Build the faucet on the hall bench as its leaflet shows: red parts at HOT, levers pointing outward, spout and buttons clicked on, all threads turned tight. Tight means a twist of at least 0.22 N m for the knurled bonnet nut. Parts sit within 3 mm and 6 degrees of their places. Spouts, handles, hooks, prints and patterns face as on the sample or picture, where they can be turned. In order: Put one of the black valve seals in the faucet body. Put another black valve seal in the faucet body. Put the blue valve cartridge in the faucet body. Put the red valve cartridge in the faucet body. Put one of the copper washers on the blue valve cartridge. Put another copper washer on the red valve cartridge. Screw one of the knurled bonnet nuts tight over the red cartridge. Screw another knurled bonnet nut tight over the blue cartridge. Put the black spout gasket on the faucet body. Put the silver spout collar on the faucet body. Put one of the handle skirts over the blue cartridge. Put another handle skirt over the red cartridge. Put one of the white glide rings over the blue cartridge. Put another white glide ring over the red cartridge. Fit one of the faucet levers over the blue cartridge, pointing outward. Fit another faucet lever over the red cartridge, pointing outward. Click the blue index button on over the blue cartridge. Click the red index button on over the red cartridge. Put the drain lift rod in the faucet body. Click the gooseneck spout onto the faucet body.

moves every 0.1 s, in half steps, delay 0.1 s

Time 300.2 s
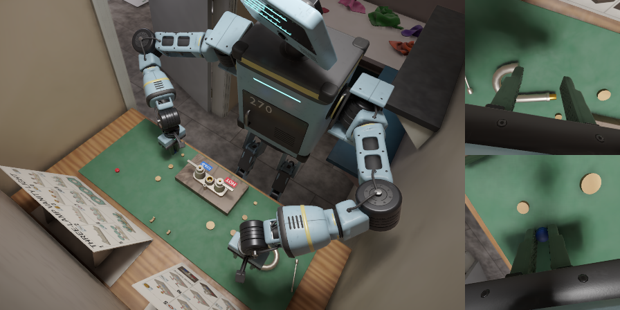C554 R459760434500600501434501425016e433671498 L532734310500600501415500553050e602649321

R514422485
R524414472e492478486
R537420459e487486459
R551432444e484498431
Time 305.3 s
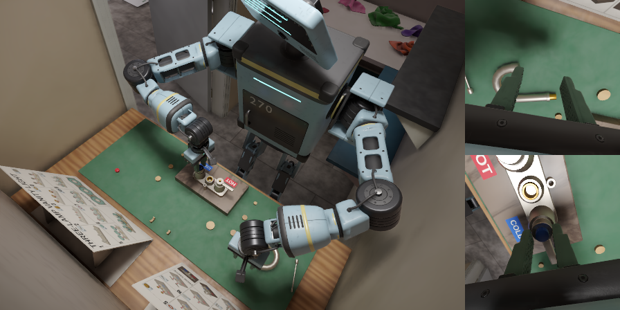C554 R490736399500600500434500425026e434674452 L532734310500600500415500553050e602649321

R492472502500500500503
R460468504
R428476507
R405500510
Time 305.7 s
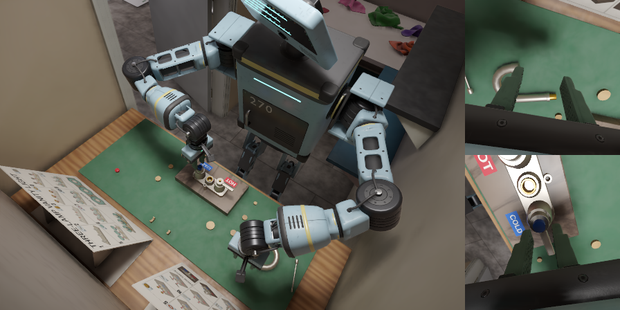C554 R484730399500600500434500425026e432670458 L532734310500600500415500553050e602649321

R397524512
R392536511
R392536511e494494555
R392534511e496492545
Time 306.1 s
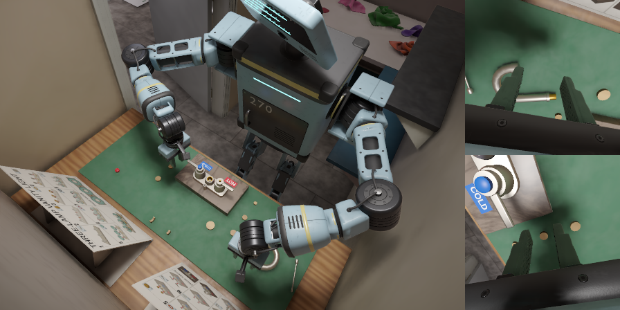C554 R465734401500600500434500425029e430669469 L532734310500600500415500553050e602649321

R392534511
R392534511
R393534510
R393534510
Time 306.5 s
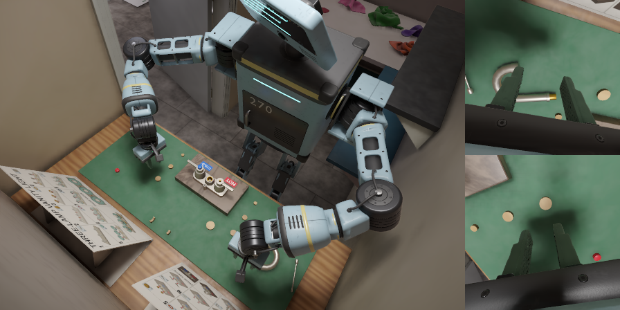C554 R442742404500600500434500425029e430668477 L532734310500600500415500553050e602649321

R393536510
R393534510
R398534510
R409534510e502508478
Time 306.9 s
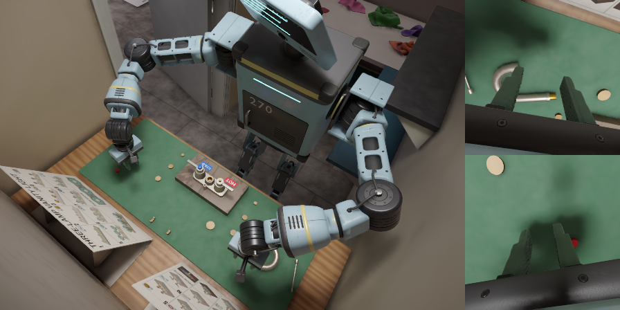C554 R416750406501600500434500425029e430671477 L532734310500600500415500553050e602649321

R428532507
R456528503
R482528503
R496514500
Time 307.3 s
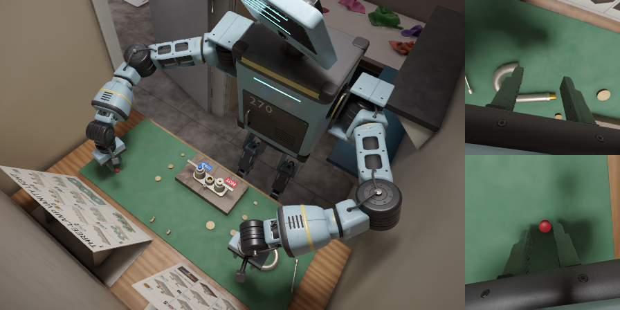C554 R403756407501600500434500425029e431673473 L532734310500600500415500553050e602649321

R498504499
hold
hold
R500512500
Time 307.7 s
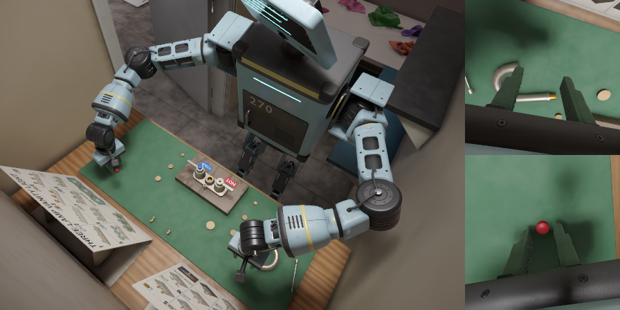C554 R403758407500600500434500425029e431674473 L532734310500600500415500553050e602649321

R500522500
R500524500
R500518500
hold
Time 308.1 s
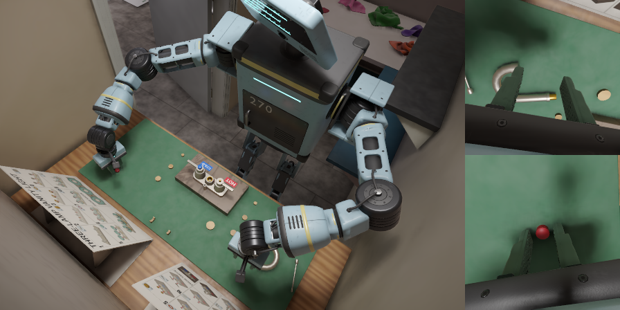C554 R403762407500600500434500425029e431676472 L532734310500600501415500553050e602649321

hold
R500500500
R500500500500498500471
hold
hold
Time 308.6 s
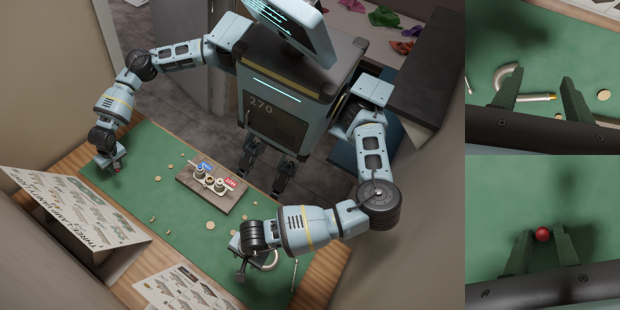C554 R403763407500600500435500424017e431676471 L532734310500600500415500553050e602649321

hold
hold
hold
R503486499
R508468498
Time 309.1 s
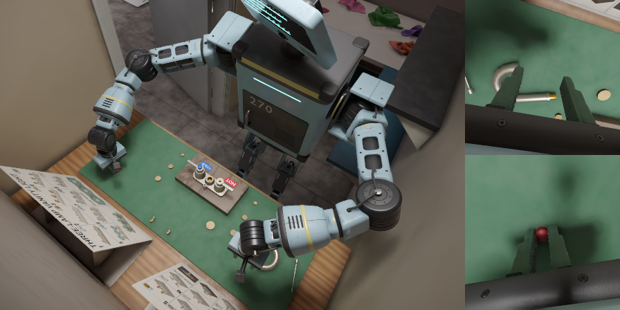C554 R403762407500600500435500424016e431676471 L532734310500600501415500553050e602649321

R530446493
R557438488
R581450482
R598468478e497484505
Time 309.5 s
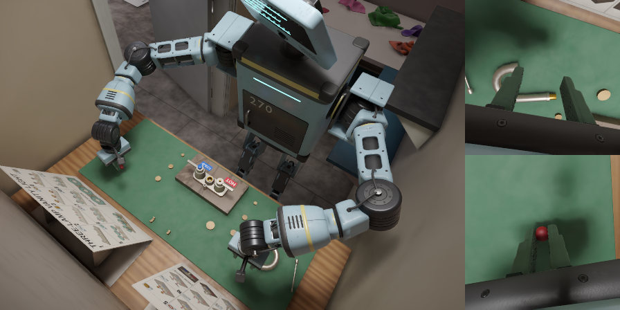C554 R414750405500600500435499424016e430671476 L532734310500600500415500553050e602649321

R608478477e497488493
R608476477
R608476477
R607476474
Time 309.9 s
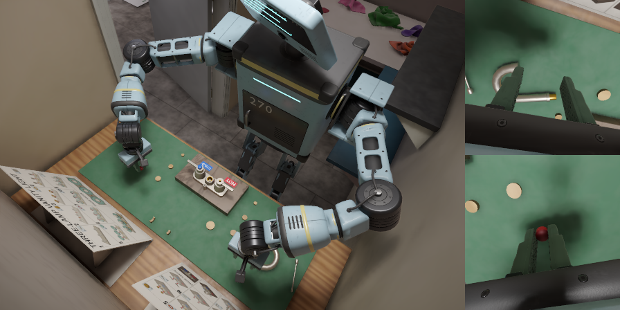C554 R437745400500600500435500424016e430670474 L532734310500600501415500553050e602649321

R606478476
R608478477
R606478476e505502447
R607478474e507500439
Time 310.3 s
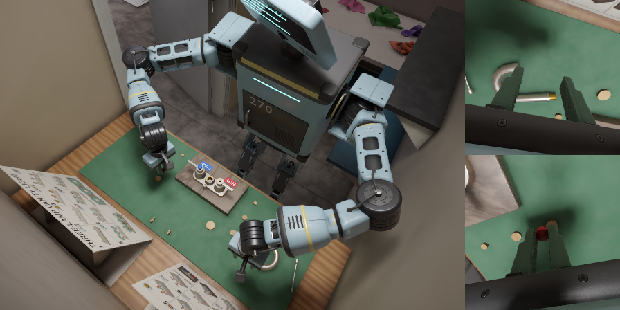C554 R460740395500600500435500424016e431671465 L532734310500600500415500553050e602649321

R608478477e513504433
R608476477e518506429
R606478476e524508423
R606478476e530508417
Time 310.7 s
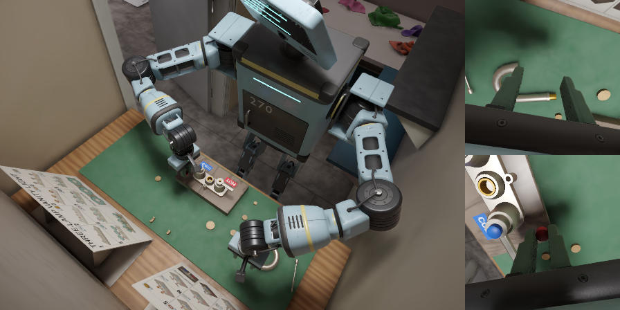C554 R483735390500600500435500424016e435672449 L532734310500600501415500553050e602649321

R608476477e536506414
R605478478e542506416
R592482479e544504424
R576490483
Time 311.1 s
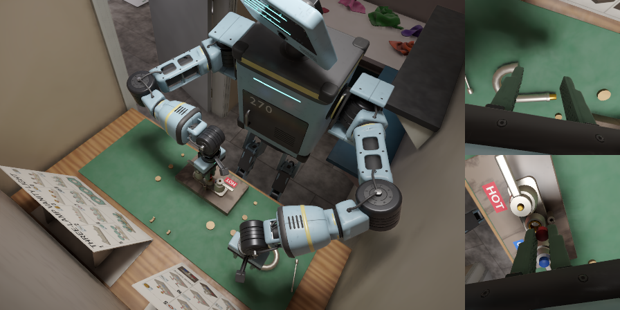C554 R505730385499600500435500424016e443673432 L532734310500600500415500553050e602649321

R547506489
R522516495
R506514499
hold
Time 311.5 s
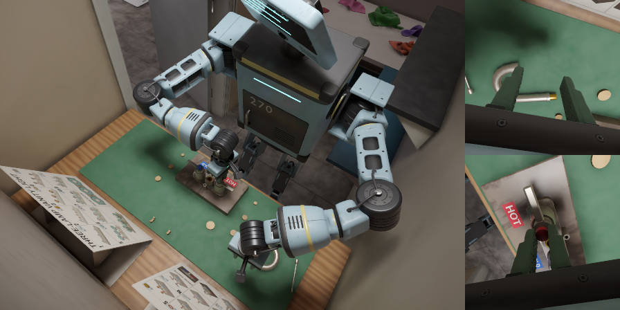C554 R511732384500600500435500424016e447675427 L532734310500600501415500553050e602649321

hold
hold
R495504504
R490508508501502498500
R493510507
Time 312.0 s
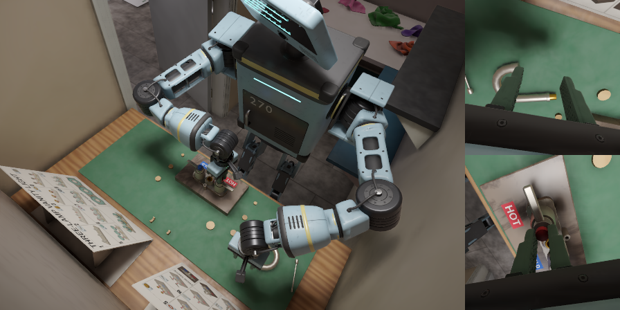C554 R510733385500600500434501425016e446676428 L532734310500600501415500553050e602649321

R496510502500500500500
R498510499
R500508500
hold
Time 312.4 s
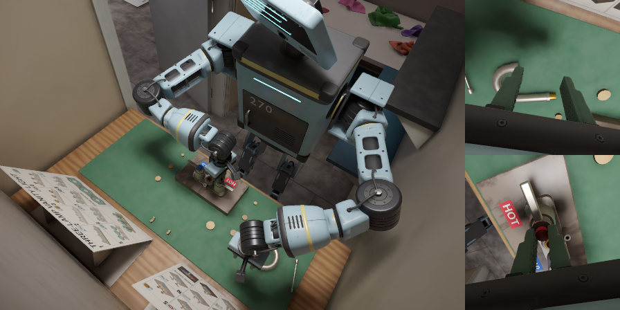C554 R510735385500600500434501425016e446676429 L532734310500600501415500553050e602649321

hold
hold
hold
R500506500
R500514500
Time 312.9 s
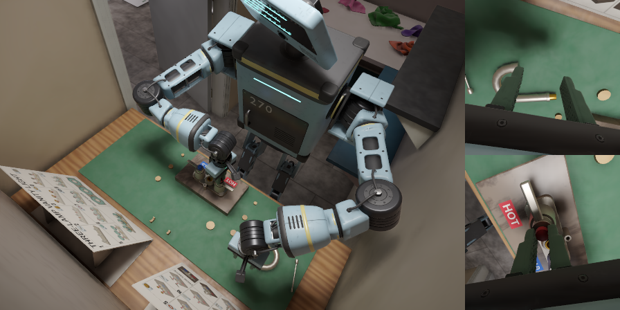C554 R510736385500600500434501424016e446677429 L532734310500600500415500553050e602649321

R500518500
R500522500
R500528500
R500532500
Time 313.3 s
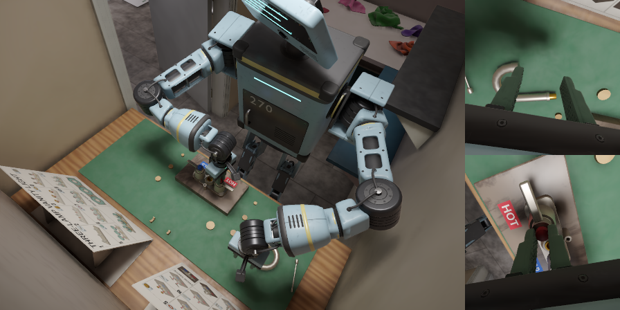C554 R510736385500600500434500424016e446677429 L532734311500600500415500553050e602649322

R500534500
hold
hold
hold
R500522500
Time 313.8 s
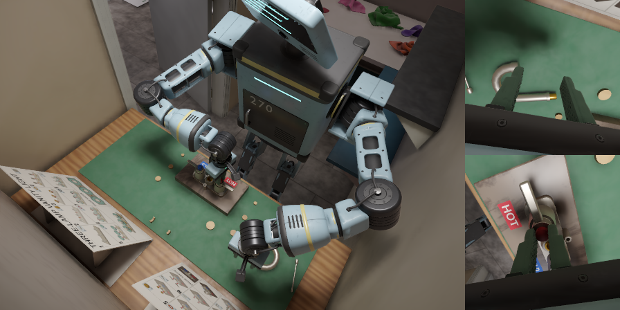C554 R510736385500600500435500424016e446677429 L532734311500600501415500553050e602649321

R500512500
R500504500
R500498500
R500496500
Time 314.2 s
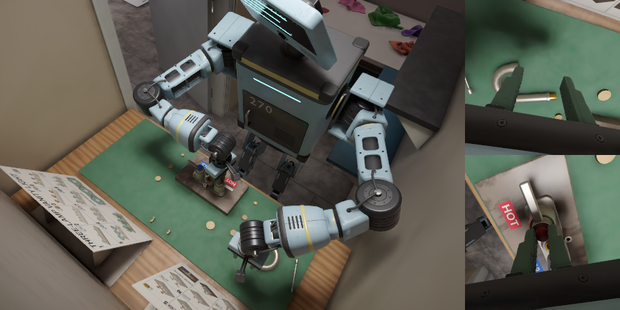C554 R510736385500600500435501424016e446678429 L532734310500600501415500553050e602649321

hold
hold
hold
R500496500500500500510
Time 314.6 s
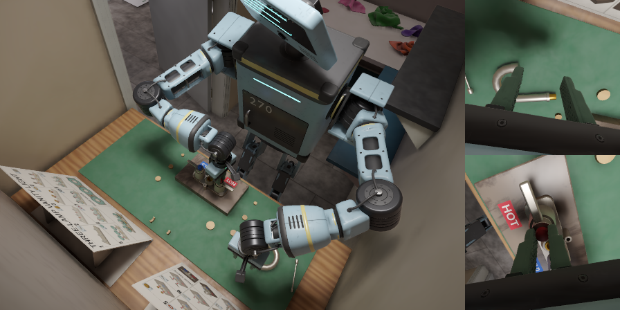C554 R510736385500600500434500424016e446677429 L532733310500600500415500553050e602649321

hold
hold
hold
R500500500500500500524
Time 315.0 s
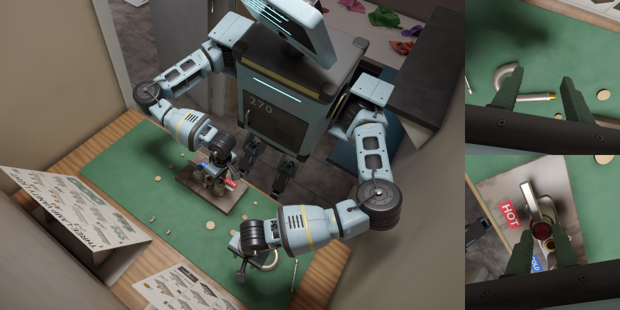C554 R510736385500600500434500424026e446677429 L532734310500600500415500553050e602649321

R497486498
R490472494500502500500
R465466476502516501500
R437466457500528500500
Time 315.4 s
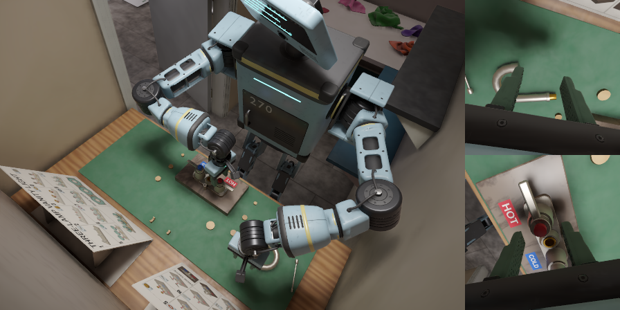C554 R508732384500600500433500426050e445674429 L532734310500600500415500553050e602649321

R420468446501536498500e482470515
R413468442500538500500
R413468439500540500500
R413468439500540500500
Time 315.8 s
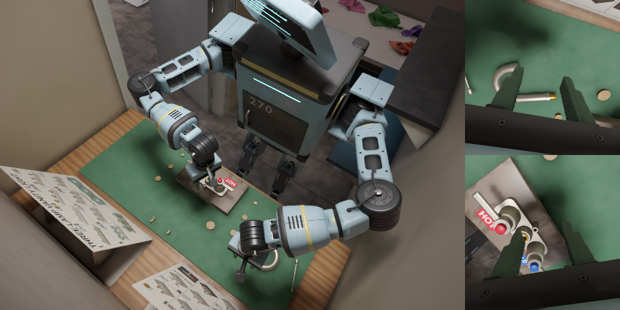C554 R493726374501600500418501443050e442670431 L532734310500600501415500553050e602649321

R414472441500538500500
R414472441499536502500
R424478448499534502500
R439486458500528500500
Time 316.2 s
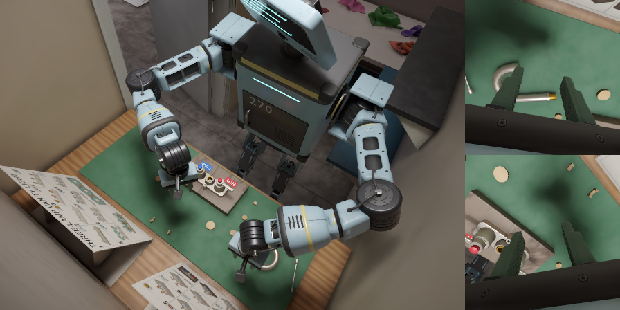C554 R473718359501600500404501472050e443665430 L532734310500600500415500553050e602649321

R462502474500516500500
R484514488
R495514497
hold
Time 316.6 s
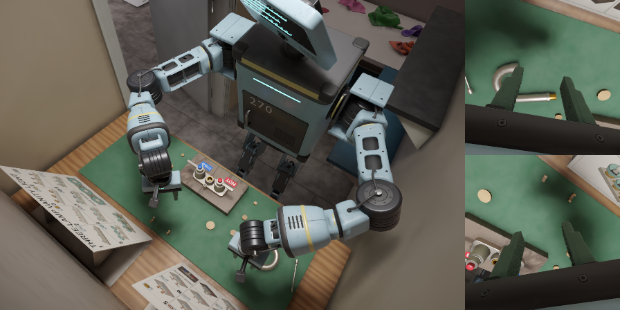C554 R466719354501600501402501482050e444666428 L532734310500600500415500553050e602649321

hold
hold
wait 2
B500497500
B499492500
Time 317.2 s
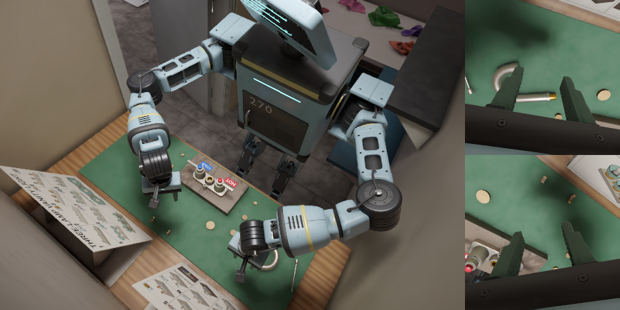C554 R466719354501600500402501481050e444666428 L532734310500600501415500553050e602649321

B498487500
B497481500
B497476500
B497472501
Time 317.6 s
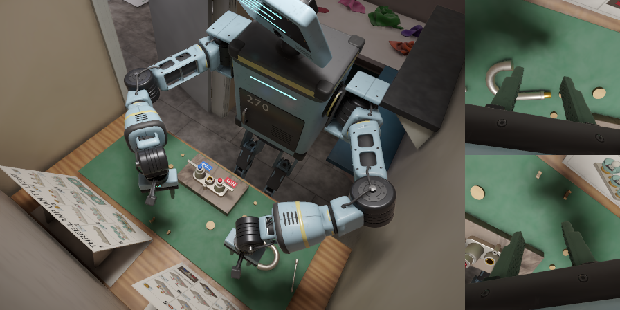C554 R462719358501600500402501481050e440666432 L529734313500600501415500553050e598649325

B496470501
B496467500
B496465500
B495463500
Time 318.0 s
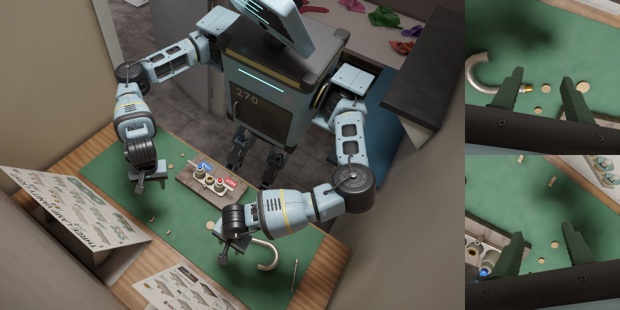C554 R451719368501600500402501481050e427666443 L518734323500600501415500553050e586649336

B495463500
B495464500
B496466501
B496468501
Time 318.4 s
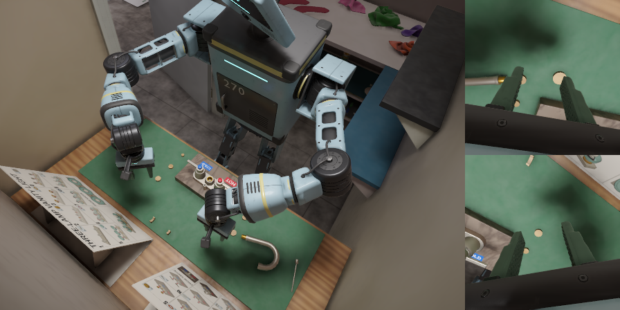C554 R439719378501600500402501481050e416666453 L506734334500600500415500553050e574649347

B497471500
B497475500
B497479500
B498484500
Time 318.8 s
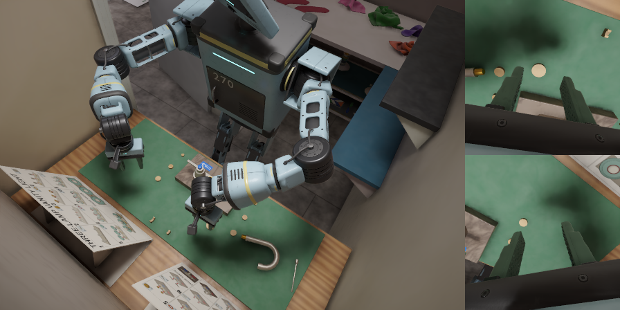C554 R431719385501600500402501481050e409666459 L498734341500600500415500553050e567649353

B499489500
hold
hold
hold
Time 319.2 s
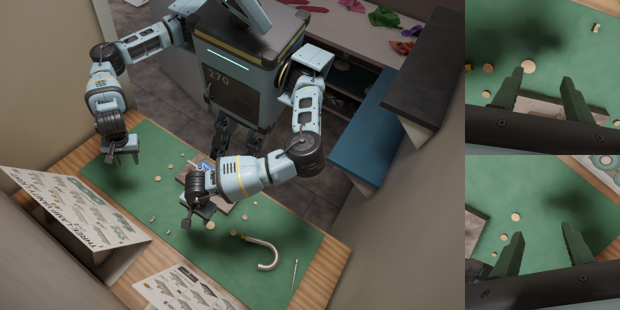C554 R427719389501600500402501481050e405666462 L494734345500600500415500553050e563649356

hold
hold
hold
hold
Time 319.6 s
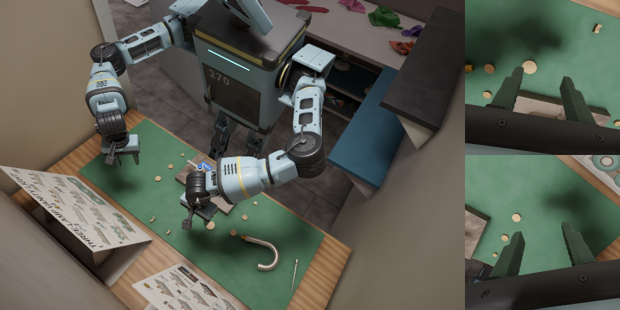C554 R428719389501600500402501481050e405666462 L494734344500600500415500553050e564649356

hold
L514504492499498502466
L533508485496498502500
L559514473492494505500
